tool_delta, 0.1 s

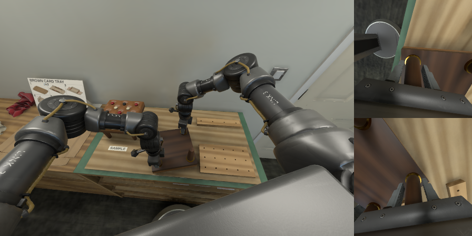R 43 635 464, 0 100 0, 25 0 97, 47. L -103 635 258, 1 100 0, -1 0 100, 47. Base. Head -16 49. Camera 742, 0 75 66, 100 0 0

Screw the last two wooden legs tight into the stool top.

R500500500500500437500 L500500500500500436500 B500500500
